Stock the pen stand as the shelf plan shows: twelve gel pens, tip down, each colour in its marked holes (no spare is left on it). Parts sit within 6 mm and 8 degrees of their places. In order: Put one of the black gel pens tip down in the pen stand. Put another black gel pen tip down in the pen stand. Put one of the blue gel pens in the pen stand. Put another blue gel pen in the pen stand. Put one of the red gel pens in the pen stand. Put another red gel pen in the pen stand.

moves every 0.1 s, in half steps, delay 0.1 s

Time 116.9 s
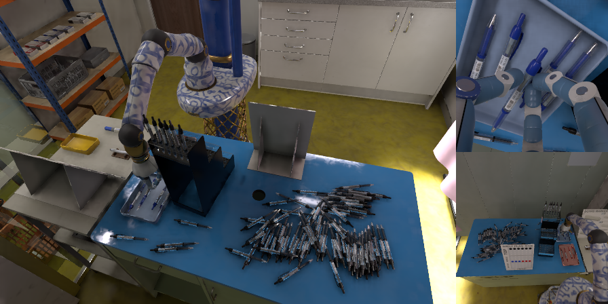C546 R417696406500600500595500469007t500482646i507505646m494504647e433593476

hold
R504474504500504500500
R511444512497512497500
R519416523493524490500
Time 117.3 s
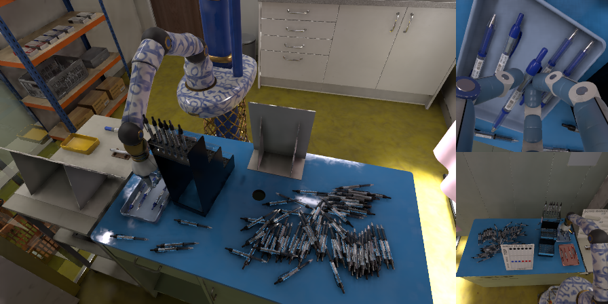C546 R419690407501600499594499465007t500482646i507505646m494504647e434589479

R525400535490536484500
R529394542489548477500
R530396543489554471500
R529402545490558466500
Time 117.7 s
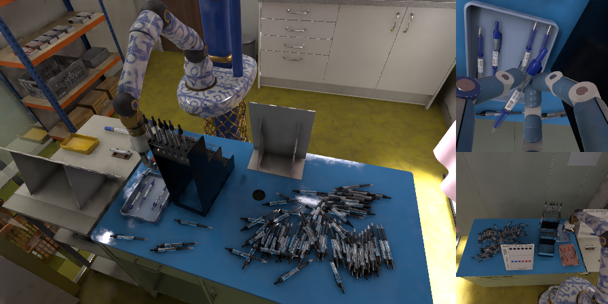C546 R425669415513598488576482438007t500482646i507505646m494504647e435571494

R529406545491560462500
R527410543491558456500
R529414542494554453500
R529416539496554449500
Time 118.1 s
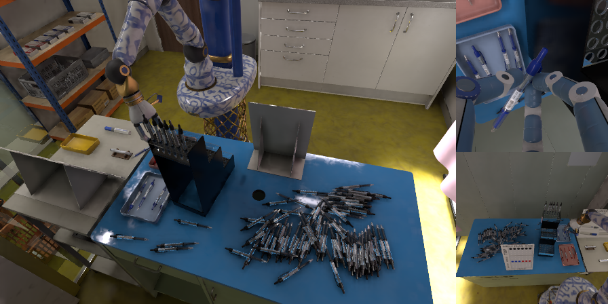C546 R432649424533590472535461415007t500482646i507505646m495504647e436559512

R532418536499552446500
R533424532501550443500
R536432526504546441500
R539440521506544436500
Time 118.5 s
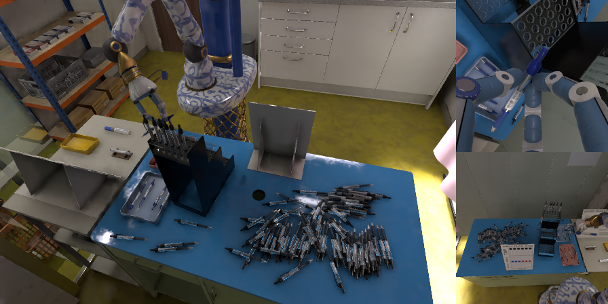C546 R440633430551574456485458411007t500482646i507505646m495504647e440554525

R541446514509542434500
R544456505509534434500
R547468497507528435500
R551478487504522438500
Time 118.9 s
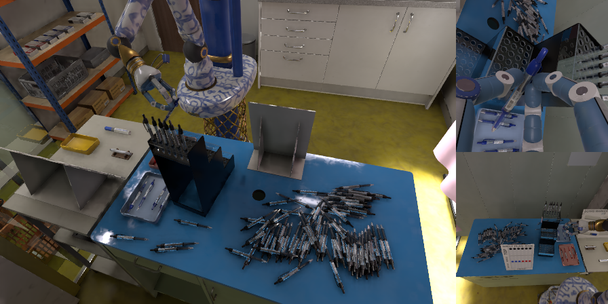C546 R449623431567549444446480418007t500482646i507505646m495504647e442552530

R556488480499514441500
R563502468493508446500
R570514455490504454500
R575526445487502466500
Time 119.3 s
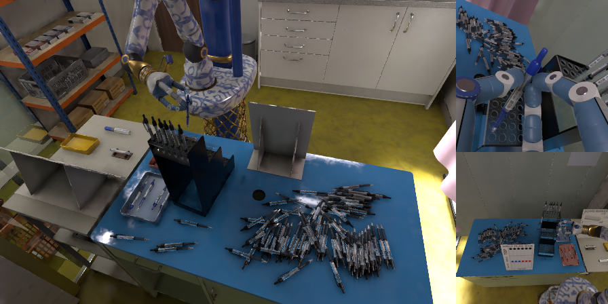C546 R463621424576520438436502423007t500482646i507505646m495504647e437555522

R569534445486500477500
R555536456489500488500
R538530470494500494500
R520516484497500497500
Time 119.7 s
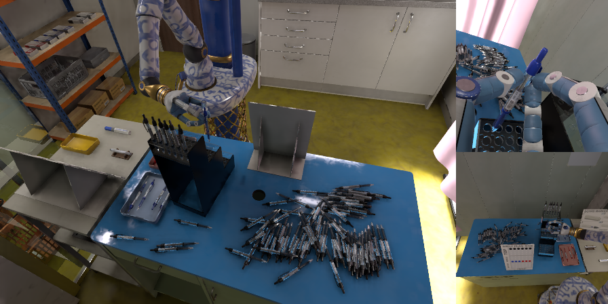C546 R475627415577507437437504423007t500482646i507505646m495504647e433562508

hold
hold
hold
R507506502
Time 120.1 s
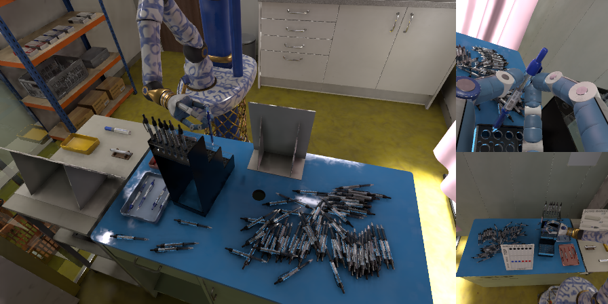C546 R476628414577506437437504423007t500482646i507505646m495504647e433563507

R511512503501500501500
R510514502
R506516500501500501500
R503516500
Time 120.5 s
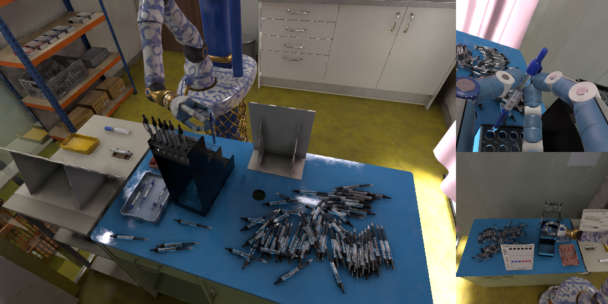C546 R478631414577507437437504423007t500482646i507505646m495504647e433563506

R500516500
R499522501
R499528501
R500532500
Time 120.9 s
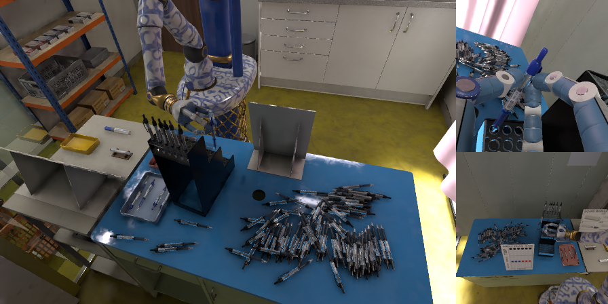C546 R478636415577507437437504423007t500482646i507505646m495504647e432566503

R500532500
R500528500
R499520501
R499514501
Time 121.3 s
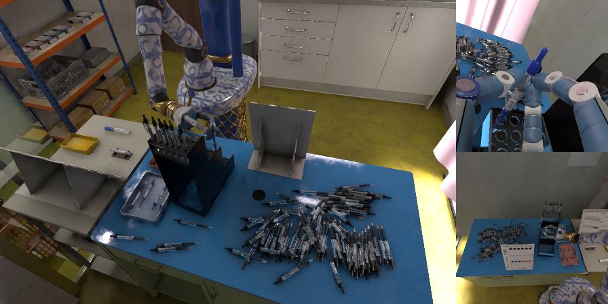C546 R478642415577507437437504423007t500482646i507505646m495505647e430569499

R499508499
R499504499
hold
hold
